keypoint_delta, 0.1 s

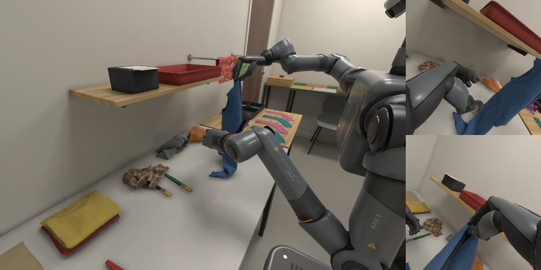R 149 119 803, -49 86 -10, -87 -48 11, 0, tips 16 39 123, 24 51 125, 6 49 125, -13 47 121. L 74 312 634, 30 45 84, 94 0 -34, 47, tips 17 -15 123, 26 -78 125, 6 -79 125, -15 -78 121. Base. Camera 1317, 1 43 90, 100 -2 0

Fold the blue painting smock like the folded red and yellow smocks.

R500500500500499500500499500t507540477i498475486m500486492r500500500 L502530488501482511491482509t500501500i500500500m500500500r500500500 B500500500
